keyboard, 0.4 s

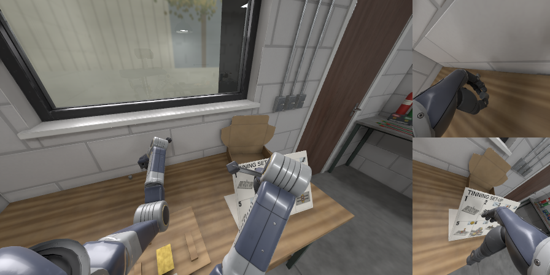R 174 404 307, 0 100 0, 31 0 95, 96, tips 15 -12 123, 21 106 124, 4 106 125, -13 107 122, -28 104 102. L -320 562 599, -1 100 2, 91 2 -41, 14, tips 15 -32 124, 24 -61 126, 6 -62 125, -10 -41 59, -21 -41 53. Base. Camera 682, 0 51 86, 100 0 0

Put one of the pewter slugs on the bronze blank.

L> a11 s7 q4 x14 middle 0 1 -1 ring 0 -1 -1
